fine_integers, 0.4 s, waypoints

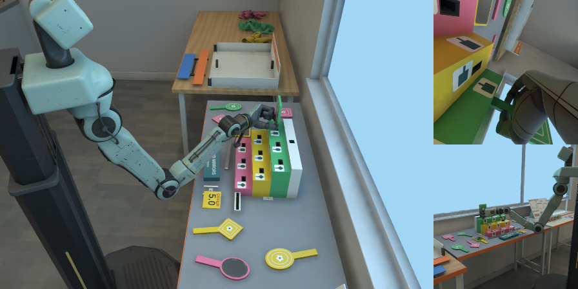R 799 119 182, 90 -37 -21, 39 92 4, 7, tips 22 37 128, 25 73 131, 8 53 76, -13 52 67. Base. Camera 108 -868 994, 29 72 -63, 93 -38 -1
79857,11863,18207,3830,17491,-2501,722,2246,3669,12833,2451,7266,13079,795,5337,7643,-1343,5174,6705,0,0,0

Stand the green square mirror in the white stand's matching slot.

79471,11995,18106,3949,17945,-2423,830,2238,3574,12830,2364,7383,13039,793,5339,7634,-1342,5020,6707,-1,0,0
